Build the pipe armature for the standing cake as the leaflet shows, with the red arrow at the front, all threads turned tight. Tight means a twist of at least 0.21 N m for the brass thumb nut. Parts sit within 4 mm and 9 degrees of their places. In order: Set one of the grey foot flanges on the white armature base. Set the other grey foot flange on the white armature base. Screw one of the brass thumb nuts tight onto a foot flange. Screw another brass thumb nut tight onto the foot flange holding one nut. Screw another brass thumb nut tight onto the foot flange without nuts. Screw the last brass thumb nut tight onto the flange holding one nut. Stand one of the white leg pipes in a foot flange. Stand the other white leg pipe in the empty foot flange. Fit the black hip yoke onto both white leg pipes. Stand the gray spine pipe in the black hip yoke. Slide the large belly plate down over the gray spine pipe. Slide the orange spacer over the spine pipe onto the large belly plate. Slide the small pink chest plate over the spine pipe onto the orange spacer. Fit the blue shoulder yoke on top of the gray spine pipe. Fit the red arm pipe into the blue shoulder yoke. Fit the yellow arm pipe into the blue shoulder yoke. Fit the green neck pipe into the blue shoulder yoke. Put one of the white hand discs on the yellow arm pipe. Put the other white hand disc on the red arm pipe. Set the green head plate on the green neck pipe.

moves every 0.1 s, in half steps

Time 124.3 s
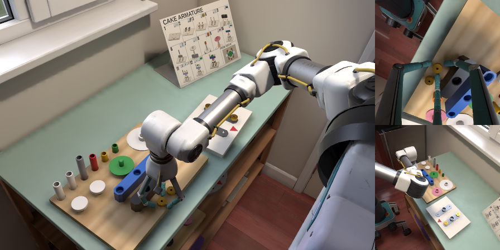C543 R497698380501600500416501554039t500474700i522513699m477513700e570607430

Rt500504500i498499500m503498500
Rt500509500i493496500m505497500
Rt500506500i491495500m505497500
Rt500506500i496498500m505497500
Rt500503499m502499499
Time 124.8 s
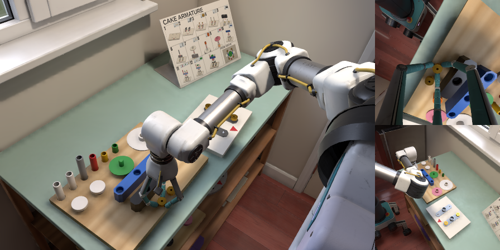C543 R497698380500600500416500554026t500481700i516509700m482510700e571607430

Rt500506497i494496497m508496497
R499498498t500508497i489493496m511494496
hold
Ri490495497
hold
hold
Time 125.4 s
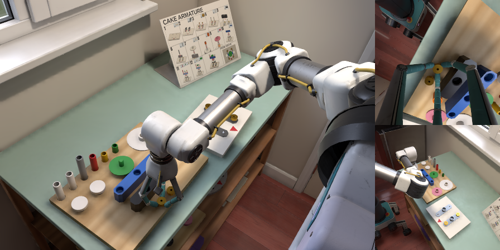C543 R497698380500600500416500554023t500483699i516509699m483510699e570607430

R501484497500498500500
R504468503500492500500
R515450519500470500500
R531440540500444500500
R546440559500420500500i489495496m511494496
